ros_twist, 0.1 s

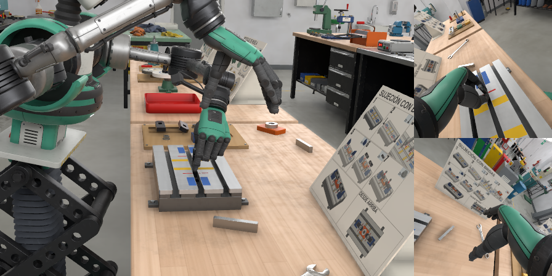R 467 -400 258, 0 1 -100, 100 0 0, 96, tips 15 -12 123, 21 106 124, 4 106 125, -13 107 122, -28 104 102. L 394 -156 58, -25 -3 -97, -14 99 0, 0, tips 15 -36 124, 16 -56 126, 7 -45 63, -10 -43 55, -22 -42 51. Base. Camera 403 -1261 437, 1 96 -27, 100 0 4

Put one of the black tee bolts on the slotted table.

right_twist: {linear: {x: 0.000, y: 0.000, z: 0.000}, angular: {x: 0.00, y: 0.00, z: 0.00}}
right_gripper: {position: 0.096}
right_thumb: {thumb_x: 0.000, thumb_y: 0.000, thumb_z: 0.000}
right_index: {index_x: 0.000, index_y: 0.000, index_z: 0.000}
right_middle: {middle_x: 0.000, middle_y: 0.000, middle_z: 0.000}
right_ring: {ring_x: 0.000, ring_y: 0.000, ring_z: 0.000}
right_little: {little_x: 0.000, little_y: 0.000, little_z: 0.000}
left_twist: {linear: {x: 0.000, y: 0.000, z: 0.000}, angular: {x: 0.00, y: 0.00, z: 0.00}}
left_gripper: {position: 0.000}
left_thumb: {thumb_x: -0.010, thumb_y: 0.042, thumb_z: 0.010}
left_index: {index_x: -0.005, index_y: -0.046, index_z: 0.010}
left_middle: {middle_x: 0.000, middle_y: 0.000, middle_z: 0.000}
left_ring: {ring_x: 0.000, ring_y: 0.000, ring_z: 0.000}
left_little: {little_x: 0.000, little_y: 0.000, little_z: 0.000}
cmd_vel: {linear: {x: 0.000, y: 0.000}, angular: {z: 0.00}}
